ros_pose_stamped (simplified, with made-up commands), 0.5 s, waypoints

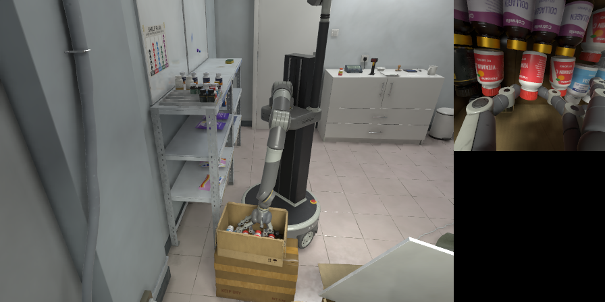R 481 270 427, 6 -11 -99, 68 -73 12, 31, tips 0 -29 176, 30 116 164, 0 26 178, -30 116 164. Base. Camera 1325 1140 1577, -53 -72 -46, -80 60 -3
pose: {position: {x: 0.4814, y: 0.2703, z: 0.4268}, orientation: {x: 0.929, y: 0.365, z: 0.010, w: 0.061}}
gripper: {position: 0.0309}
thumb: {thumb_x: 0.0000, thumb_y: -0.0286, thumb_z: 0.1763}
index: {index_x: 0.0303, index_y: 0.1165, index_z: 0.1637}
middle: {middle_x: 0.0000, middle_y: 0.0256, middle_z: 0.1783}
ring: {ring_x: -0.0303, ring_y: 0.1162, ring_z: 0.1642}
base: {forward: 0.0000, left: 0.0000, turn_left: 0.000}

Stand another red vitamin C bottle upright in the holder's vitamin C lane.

pose: {position: {x: 0.5010, y: 0.2828, z: 0.5199}, orientation: {x: 0.925, y: 0.365, z: -0.101, w: 0.029}}
gripper: {position: 0.0155}
thumb: {thumb_x: 0.0000, thumb_y: -0.0247, thumb_z: 0.1754}
index: {index_x: 0.0303, index_y: 0.1110, index_z: 0.1680}
middle: {middle_x: 0.0000, middle_y: 0.0195, middle_z: 0.1767}
ring: {ring_x: -0.0303, ring_y: 0.1107, ring_z: 0.1676}
base: {forward: 0.0000, left: 0.0001, turn_left: 0.000}
